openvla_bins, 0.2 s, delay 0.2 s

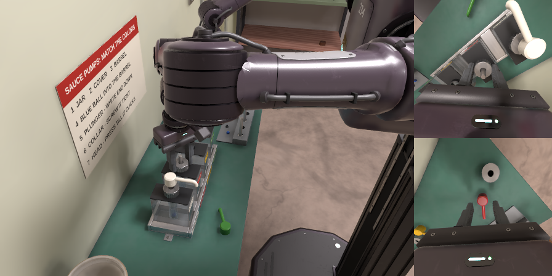R 10 -176 1228, -1 78 63, 83 -34 43, 41. L -65 62 822, 0 78 63, -81 36 -45, 36. Base. Camera 1434, 0 -77 -63

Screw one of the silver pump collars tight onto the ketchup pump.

128 128 128 128 128 128 94 128 128 128 128 181 171 71 128 128 128
